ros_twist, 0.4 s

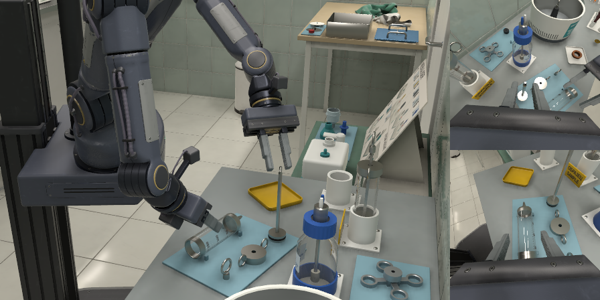R 276 -366 881, 45 53 -72, 76 -65 0, 62. L 434 -313 980, 14 -67 -73, -98 -20 0, 28. Base. Camera 275 -1352 1486, 4 91 -41, 100 -4 1

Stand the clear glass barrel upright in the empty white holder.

right_twist: {linear: {x: 0.000, y: 0.000, z: 0.000}, angular: {x: 0.00, y: 0.00, z: 0.00}}
right_gripper: {position: 0.062}
left_twist: {linear: {x: 0.006, y: -0.026, z: -0.058}, angular: {x: 0.00, y: 0.00, z: 0.00}}
left_gripper: {position: 0.028}
cmd_vel: {linear: {x: 0.000, y: 0.000}, angular: {z: 0.000}}
